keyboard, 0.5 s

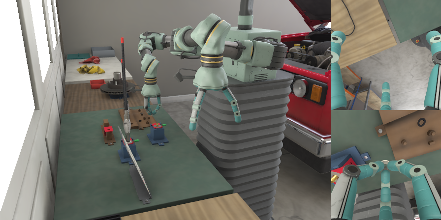R -73 525 1365, 0 100 0, 54 0 84, 8, tips 0 -12 145, 11 6 145, -10 5 145. L 124 314 774, 0 100 0, -36 0 93, 142, tips 0 82 147, 71 -41 147, -71 -41 147. Base. Camera 617, 0 35 94, 100 0 0

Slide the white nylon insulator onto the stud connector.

R> d29 r12 s99 x8 L> f1 s1
